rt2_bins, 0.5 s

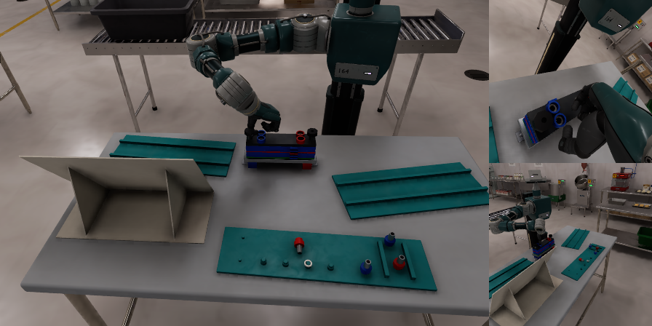R 373 -231 139, -4 -6 -100, -74 67 -1, 16, tips 17 25 107, 18 68 107, 6 44 74, -10 40 66, -21 39 60. Base. Camera 1182 -19 751, -71 -24 -66, -29 96 -4

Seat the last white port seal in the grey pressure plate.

0 161 148 130 128 126 57 212 128 128 128 128 128 128 128 128 128 128 128 128 128 128 128 128 128 128
